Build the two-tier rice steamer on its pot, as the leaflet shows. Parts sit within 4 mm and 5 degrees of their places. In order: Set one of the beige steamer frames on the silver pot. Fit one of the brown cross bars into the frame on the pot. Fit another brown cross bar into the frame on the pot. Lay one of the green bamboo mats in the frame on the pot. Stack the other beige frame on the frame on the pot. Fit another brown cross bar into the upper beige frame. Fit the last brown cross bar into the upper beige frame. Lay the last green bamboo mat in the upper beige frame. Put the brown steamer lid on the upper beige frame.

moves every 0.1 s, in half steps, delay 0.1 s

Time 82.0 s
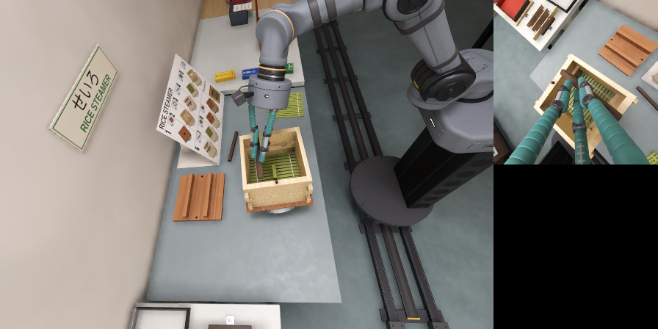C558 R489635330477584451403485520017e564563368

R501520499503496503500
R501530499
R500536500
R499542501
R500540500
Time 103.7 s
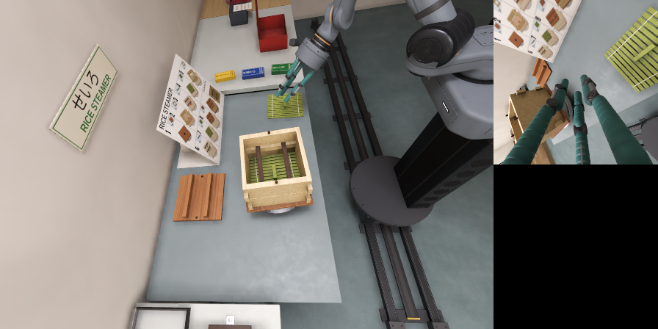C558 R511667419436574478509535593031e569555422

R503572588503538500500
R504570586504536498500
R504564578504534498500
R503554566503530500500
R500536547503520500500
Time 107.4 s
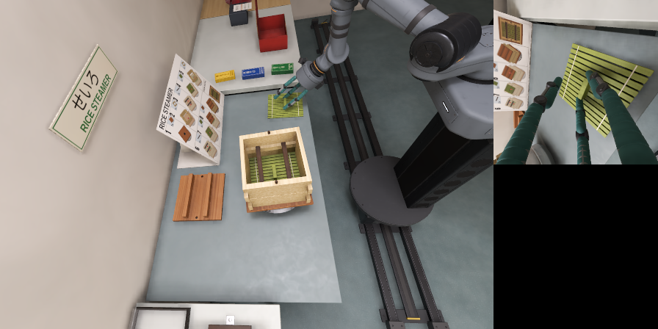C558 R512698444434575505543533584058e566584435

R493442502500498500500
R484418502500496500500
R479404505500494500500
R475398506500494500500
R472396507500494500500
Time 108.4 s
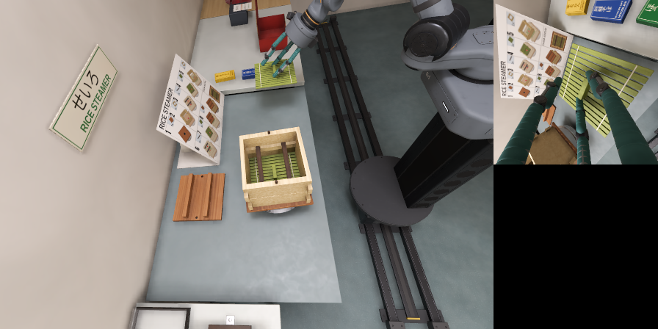C558 R501648446434575499535532588058e575546422

R475406506499494501500
R479422508499494501500
R485446505
R490466502
R494484500
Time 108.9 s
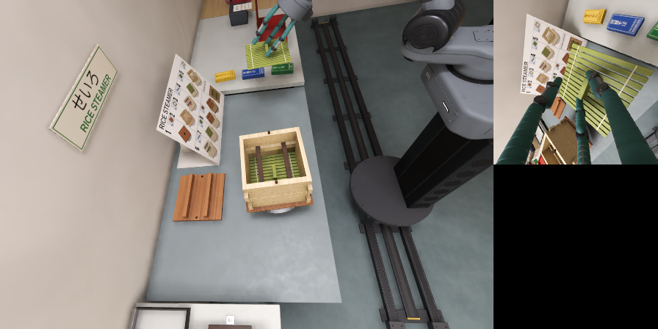C558 R496630448433575496531533589058e581540420

hold
hold
hold
B500501500
B500505500
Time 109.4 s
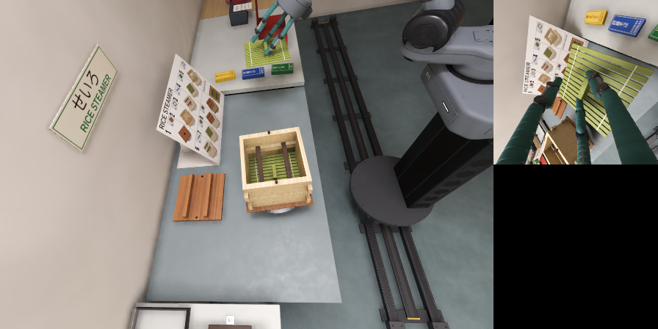C558 R495630448433574496531533589058e581540420

B500513500
B499522500
R500498494 B499532500
B499540500
B499548500
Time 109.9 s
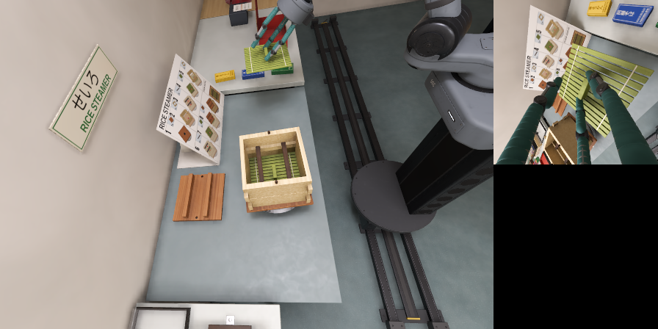C558 R495630435433574496531533589058e581540407

B499554500
B499560500
B499564500
B498567499
B498569499
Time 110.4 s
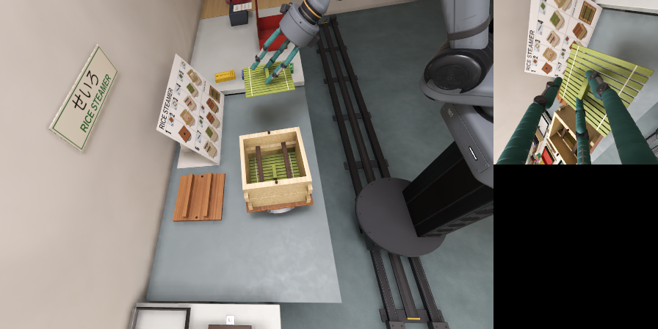C558 R495630402433574496531533589058e580540374

B499571500
B498570500
B498568500
B499565500
B499561500
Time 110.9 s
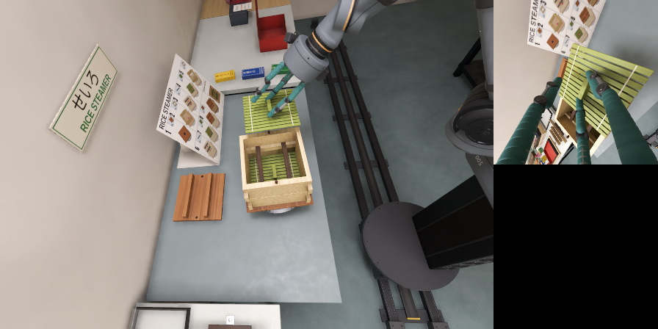C558 R495629365433574496531533589058e580540337

B498556500
B498549500
B499542500
B500534500
B500525500
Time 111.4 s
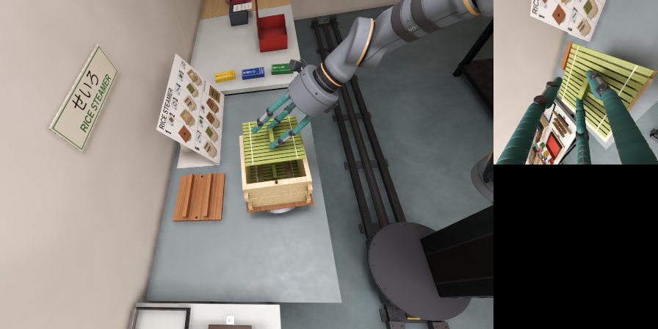C558 R494629340433574496531533589058e580540312

B499516500
B499507500
hold
hold
hold
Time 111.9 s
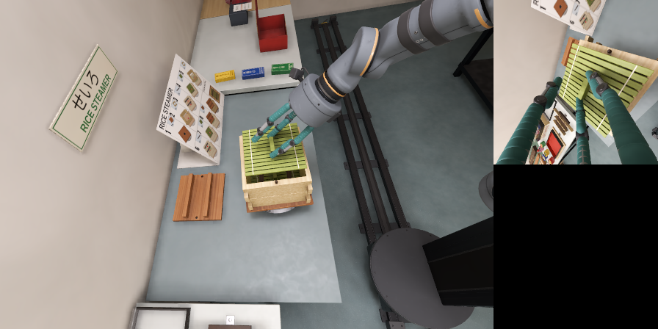C558 R494630336433574496531533589058e580540308

hold
hold
hold
hold
R500510500
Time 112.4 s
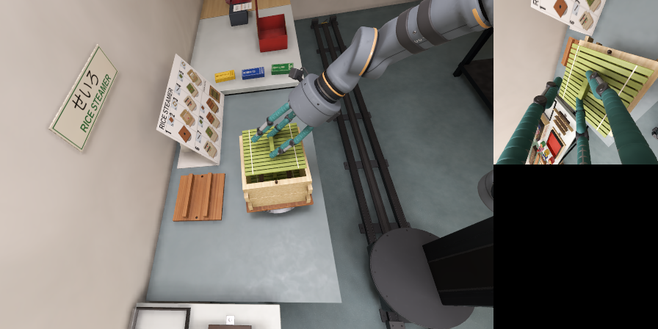C558 R494630336433574496531533589058e580540308

R500522497
R500526497
R500522497
R501512499
hold
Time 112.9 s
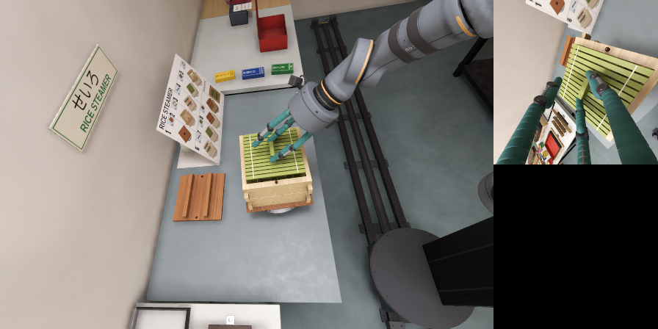C558 R494635335433574496531533589058e577541309

hold
R500500500
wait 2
R497508500499498499500
R497514500
R497514500
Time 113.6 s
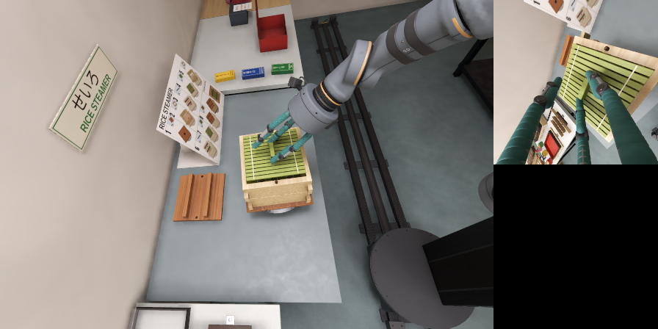C558 R494637335434575495531533589058e576542310

R500510500
R501512499
R501516499
R500524500
R500530500
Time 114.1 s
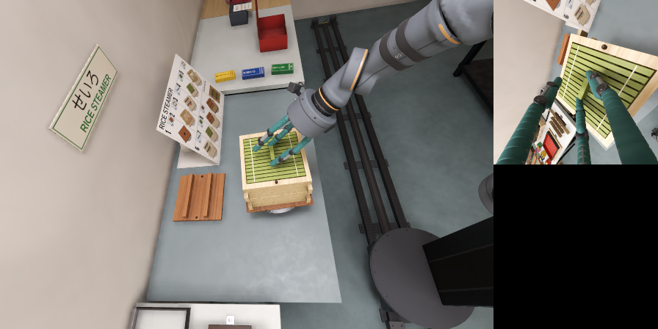C558 R494641335434575495531533589058e574544311

R500534500
R500532500
R500528500
R503520500
R503512500
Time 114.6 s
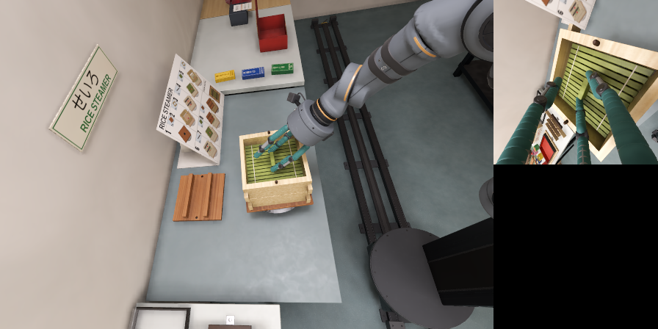C558 R494649335434575495531533589058e571548313

R501508499
hold
hold
hold
R500500500500500500510
hold
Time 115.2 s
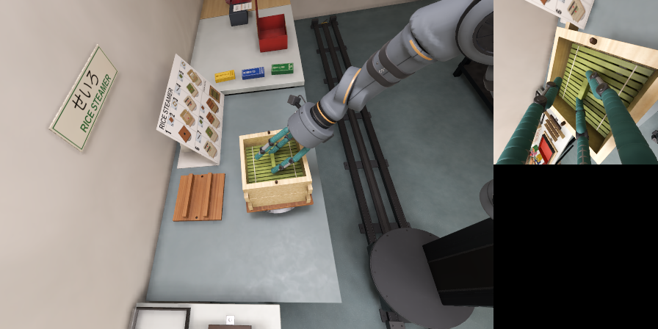C558 R494650335434575495531533589058e570548313

hold
hold
hold
hold
R500486500
R499468501
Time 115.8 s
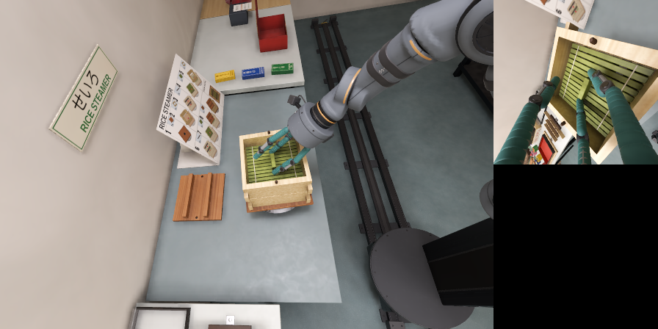C558 R494650335434575495531533589069e571548313

R499442499
R494424497501500501500
R477428492506498505500
R454444487512496511500
R426464477519494518500
